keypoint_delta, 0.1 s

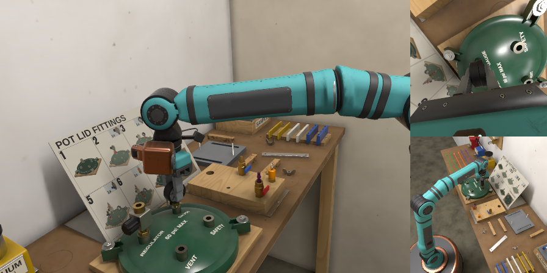R -114 434 707, 0 100 0, 69 0 -73, 27. Camera 1429, -3 37 93, 100 8 0

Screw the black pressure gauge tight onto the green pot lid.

R500500501530499486473499515
